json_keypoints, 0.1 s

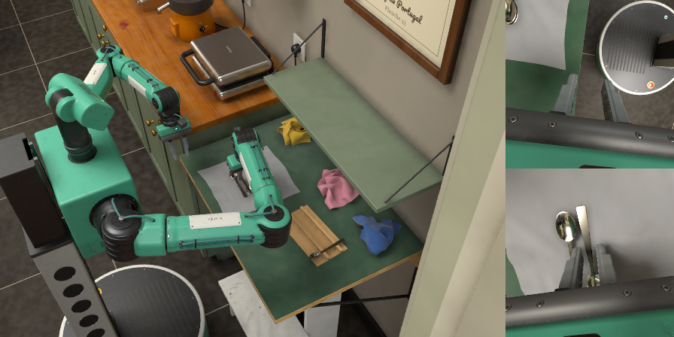R 542 25 30, 0 20 -98, 100 -1 0, 19. L 370 160 101, -2 -35 -94, -100 2 1, 33. Base. Camera 25 -1251 1504, 28 63 -72, 89 -45 -5
{"right": {"points": [542.3, 0.9, 147.1, 522.9, 25.7, 29.7, 561.4, 25.1, 29.5]}, "left": {"points": [371.7, 201.9, 213.5, 343.4, 160.9, 101.2, 396.2, 159.6, 100.8]}, "base": [0.0, 0.0, 0.000]}

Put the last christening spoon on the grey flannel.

{"right": {"points": [543.6, 0.6, 164.2, 524.3, 25.4, 46.9, 562.7, 24.5, 46.6]}, "left": {"points": [371.0, 202.2, 213.9, 342.8, 161.1, 101.6, 395.6, 159.8, 101.2]}, "base": [0.0, 0.1, 0.000]}
